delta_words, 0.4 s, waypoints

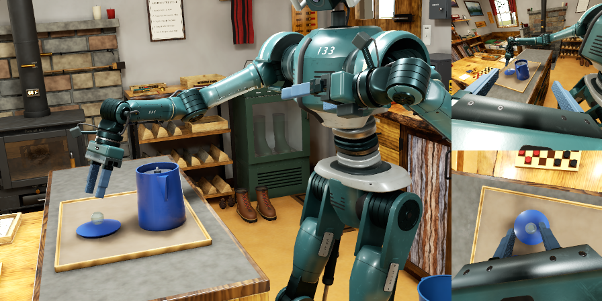R -359 406 1256, -31 91 -26, -64 0 77, 50. L 150 165 995, -66 21 72, 75 32 59, 110. Base. Camera 525, -2 25 97, 100 7 0

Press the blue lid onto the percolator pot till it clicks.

R left 3 down 26 near 1 tipaway 0 L right 0 B500500500
